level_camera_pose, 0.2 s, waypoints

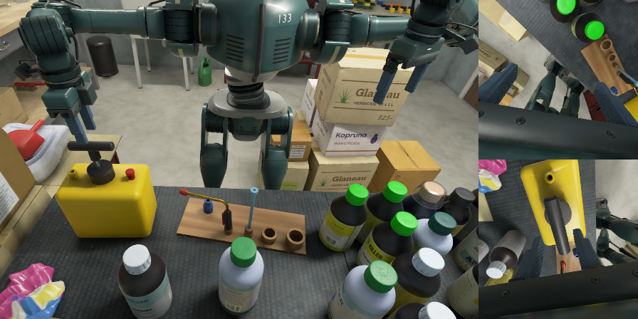R -324 392 512, 2 100 1, -5 -1 100, 42. L 378 293 586, 0 100 0, -85 0 -53, 110. Base. Camera 731, 4 66 75, 100 -6 0
R419598378502600501495499600042 L595573396500600500415500447110 B500500500

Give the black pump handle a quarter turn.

R419598378500600501495499600042
